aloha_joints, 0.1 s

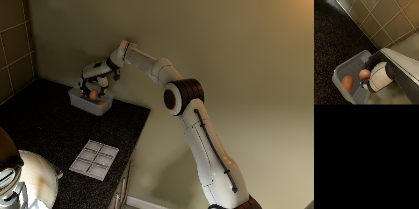R joints 48 55 48 17 63 -91, 687 -526 965, 4 -14 -99, 99 16 2, 35, tips 21 38 176, 34 95 178, 9 93 177, -14 61 80, -31 59 72. Torso joints 516. Camera 282 359 1651, 8 -81 -59, -96 -23 17
[0.830, 0.958, 0.835, 0.303, 1.095, -1.596, 0.25, 0.021, 0.038, 0.176, 0.034, 0.095, 0.178, 0.009, 0.093, 0.177, -0.014, 0.061, 0.080, -0.031, 0.059, 0.072, 0.516]

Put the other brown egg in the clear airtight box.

[0.831, 0.965, 0.848, 0.319, 1.076, -1.606, 0.14, 0.022, 0.044, 0.175, 0.033, 0.088, 0.176, 0.009, 0.090, 0.176, -0.014, 0.061, 0.079, -0.030, 0.059, 0.073, 0.516]
